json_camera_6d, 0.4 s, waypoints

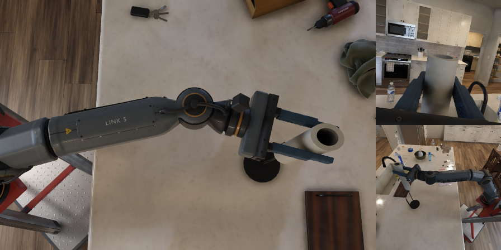R 277 38 687, 97 26 -4, -26 95 -19, 51. Camera 1263, 0 -20 -98
{"arm": {"position": [0.277, 0.038, 0.687], "rotation": [0.008, -0.200, -0.980, -0.259, 0.946, -0.195], "gripper": 0.051}}

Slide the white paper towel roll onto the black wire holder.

{"arm": {"position": [0.284, 0.059, 0.825], "rotation": [-0.001, -0.208, -0.978, -0.259, 0.945, -0.201], "gripper": 0.049}}
